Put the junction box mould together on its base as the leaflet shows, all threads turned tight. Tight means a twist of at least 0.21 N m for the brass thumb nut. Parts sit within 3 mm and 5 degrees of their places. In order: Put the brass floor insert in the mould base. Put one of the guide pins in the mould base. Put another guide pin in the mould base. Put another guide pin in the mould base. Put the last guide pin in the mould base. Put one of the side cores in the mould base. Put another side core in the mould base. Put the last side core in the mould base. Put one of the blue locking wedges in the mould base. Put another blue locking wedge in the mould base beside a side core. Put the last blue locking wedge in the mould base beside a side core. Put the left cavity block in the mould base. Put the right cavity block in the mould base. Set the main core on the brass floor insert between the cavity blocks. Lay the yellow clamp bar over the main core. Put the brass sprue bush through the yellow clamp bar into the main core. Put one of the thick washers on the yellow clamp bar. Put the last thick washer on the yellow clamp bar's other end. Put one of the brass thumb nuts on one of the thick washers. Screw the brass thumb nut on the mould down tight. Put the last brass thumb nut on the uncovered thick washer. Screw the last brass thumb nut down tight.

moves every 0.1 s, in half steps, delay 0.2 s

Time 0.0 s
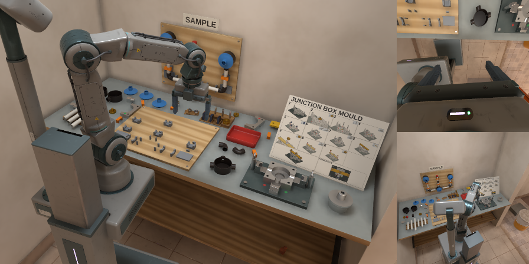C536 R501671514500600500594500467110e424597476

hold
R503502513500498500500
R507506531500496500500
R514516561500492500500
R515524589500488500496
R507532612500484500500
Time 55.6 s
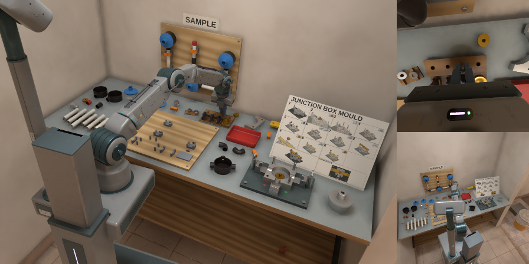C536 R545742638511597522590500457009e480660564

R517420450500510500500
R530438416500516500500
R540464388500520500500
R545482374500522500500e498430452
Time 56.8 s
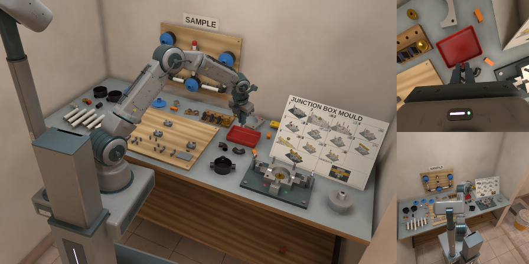C536 R564723577518597517567500426009e481627538

R544492372500524500500
R545492370498524499500
R545494370498524499500
R544494372499524502500
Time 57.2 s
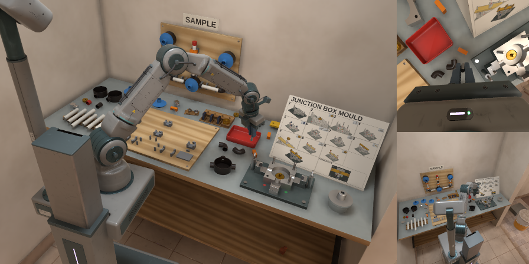C536 R573722551521597513554500416009e485624528

R544496372500524500500e526504462
R542504375500524500500
R534534400498520499500
R524560427498514499500
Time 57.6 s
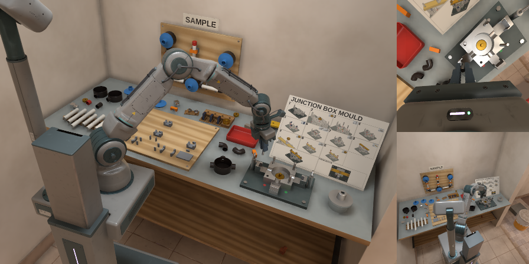C536 R581721525522597510539500408009e490625520

R513566462
R504550484500502500500
R499528497
R499510502
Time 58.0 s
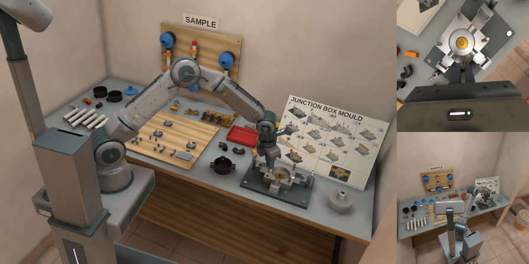C536 R585732514523597508533500406009e497630517

hold
hold
hold
hold
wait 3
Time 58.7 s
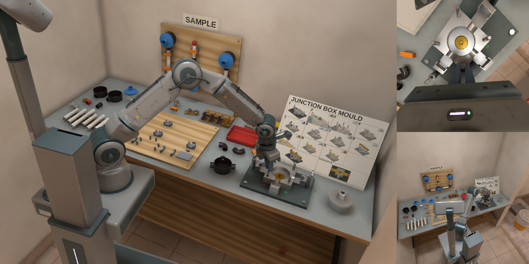C536 R584734515523597508533500406009e497630517

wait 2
R500502500
R498504499
R498506499
R498508499
R500510500
R500512500
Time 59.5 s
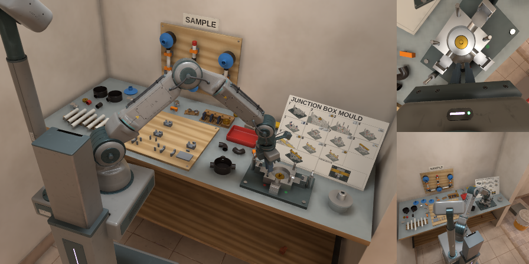C536 R584735515523597508533500406009e497631517

R500512500
R500512500
R500512500
R500510500
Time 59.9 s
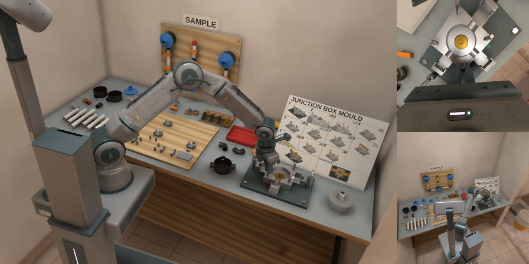C536 R584737515523597508533500406009e498632517

R500510500
R500512500
R500514500
R498512499
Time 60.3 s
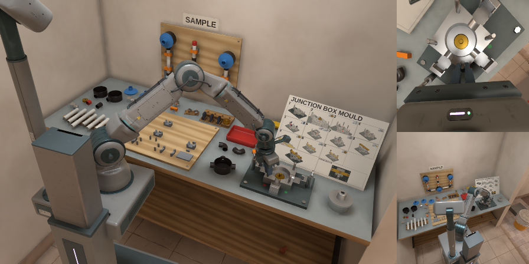C536 R584740515523597508533500406009e499633517

hold
hold
R500500500
hold
R500500500500500500500
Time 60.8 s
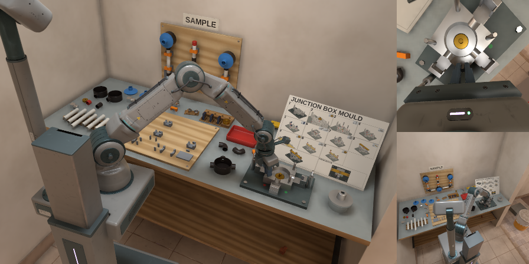C536 R584741515523597508533500406009e500633516

R500500500
R500500500500500500510
R500500500500500500508
hold
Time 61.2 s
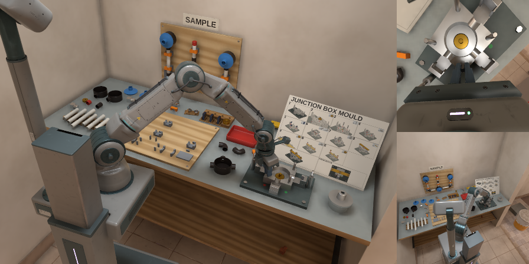C536 R584741515523597508533500406009e500633516

hold
R500496500
R500482500
R499460502
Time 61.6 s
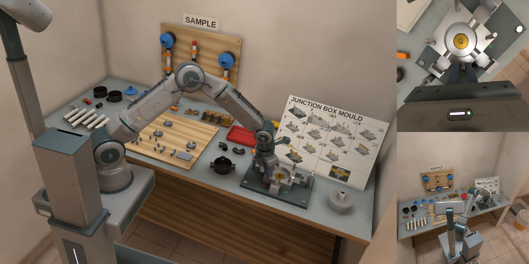C536 R584741515523597508533500406017e500633516

R496432503
R487416507500496500500
R461422523500488500500
R430442540499480502503
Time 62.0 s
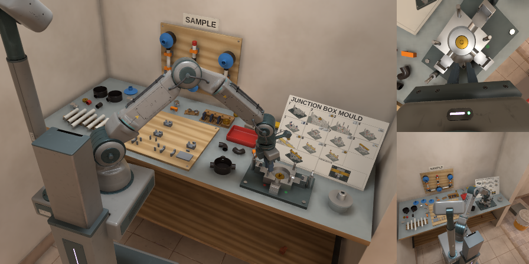C536 R584729515523597508534500406017e495628516

R403472558499472502500
R390494565500468500500
R385508566500466500500
R383510566500464500500
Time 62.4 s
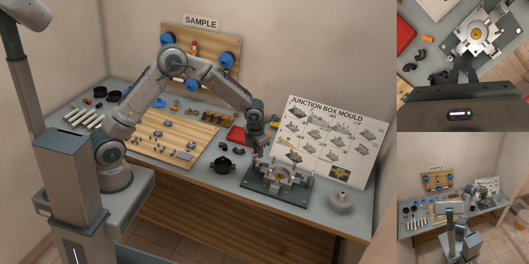C536 R566722526522597512550499413020e481616516

R383510566501464503500
R383510566501466503503
R385508566499466502500
R384508568500464500500
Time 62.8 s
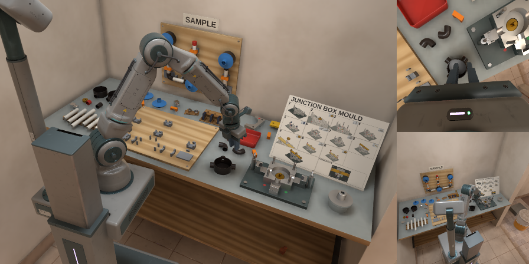C536 R546723537518597516567500426020e472610515

R382508567500464500500
R383510566502466501500
R383510566501466503500
R383510566499466502503
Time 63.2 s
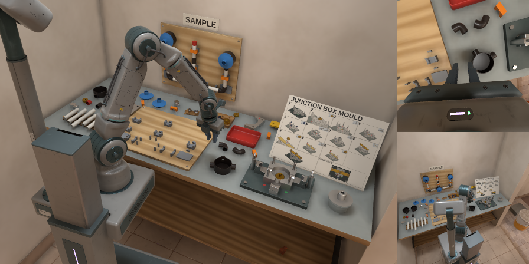C536 R523725551514597520583499445023e461605515

R385508566500466500500
R382508567500466500500
R383508566502466501500
R383510566501464503500
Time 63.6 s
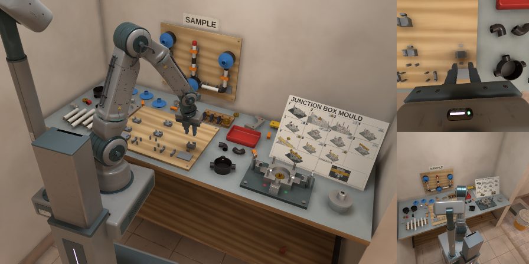C536 R500727565509597523594499466026e453603516

R383510566501464503500
R383510566500466500503
R383508566500466500500
R383508566500466500503
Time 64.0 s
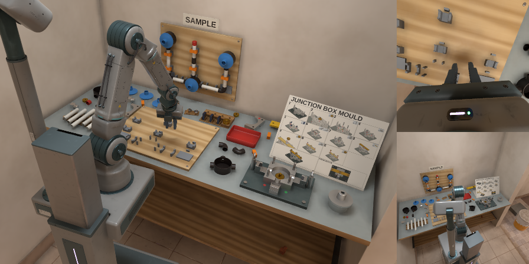C536 R473730580502597524600500492027e446602521

R383510566500464500500
R383510566502466501500
R381510565502466501500e464516544
R384508564499466502500e460518547
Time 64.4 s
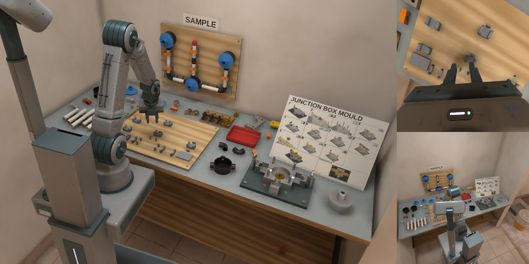C536 R450731594497597524599499517030e440604529

R384510564500464500500
R384510564500464500503
R382510563502466501500
R384508564501466503500
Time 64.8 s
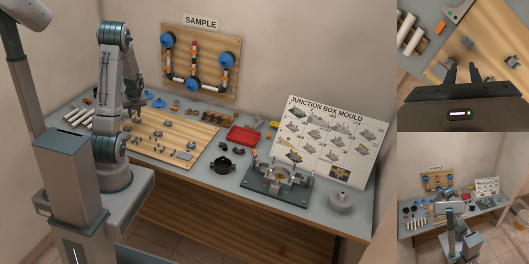C536 R427733607491597522592499540033e432609539

R384510564501466503500
R386510565500466500500
R382510563500466500500
R382510563502464501504
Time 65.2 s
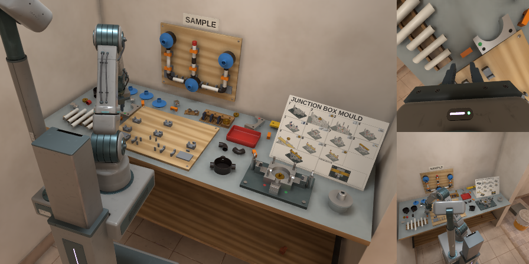C536 R404735620485597519580500560033e425616549

R385510562502464501500
R385510562502466501500
R384510564500466500500
R384510564500466500500
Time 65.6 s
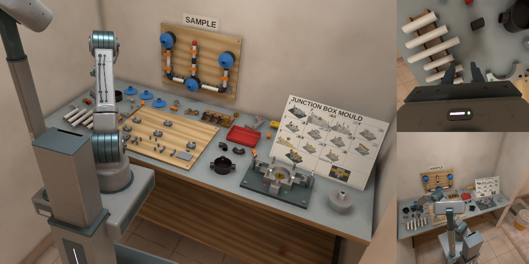C536 R383737632482597516565500576037e418623557

R386510563502466501500
R388510559502468501503
R402508551502472501500
R416506545502476501500
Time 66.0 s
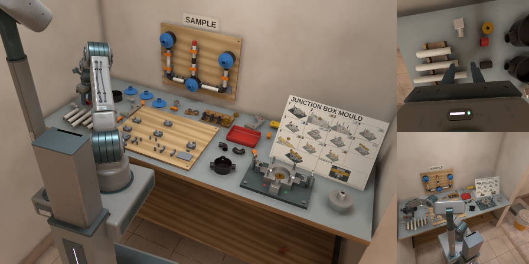C536 R360739644478597511545500589037e408639568

R431504538502478501500
R445502532502482501500
R468502519
hold
